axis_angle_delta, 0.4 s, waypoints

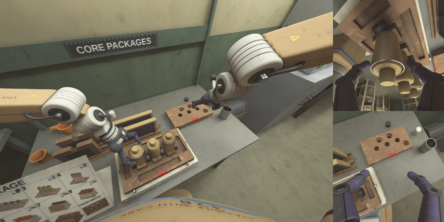R 446 -213 321, 50 -6 -86, -11 -99 1, 81, tips 0 -49 146, 0 48 147. L 307 110 206, -7 -42 -91, 98 -18 1, 76, tips 0 46 146, 0 -47 147. Base. Camera 97 -6 688, 67 -5 -74, -8 -100 0

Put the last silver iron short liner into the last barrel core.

right position: 5.1 -5.6 -7.7; rotation: 0.05 0.14 -0.99 15.8; gripper: 8.1; thumb: 0.0 0.0 0.0; index: 0.0 0.0 0.0
left position: -0.1 0.0 6.2; gripper: 7.5; index: 0.0 0.1 0.0
base: 0.0 0.0 0.0
